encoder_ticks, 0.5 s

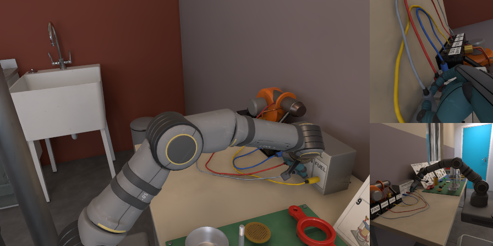R joints -10 37 -6 73 52 51 -120, 622 158 32, 47 0 -88, 1 100 0, 5, tips 16 26 90, 17 50 91, 6 38 52. Torso joints 387. Base. Camera 157 -401 509, 22 88 -42, 96 -26 -6
1931,2470,1975,2876,2636,2626,685,5,16,26,90,17,50,91,6,38,52,387,0,0,2048

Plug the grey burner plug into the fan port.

1932,2478,1973,2863,2635,2630,689,0,18,50,76,20,28,75,6,38,53,387,0,0,2048
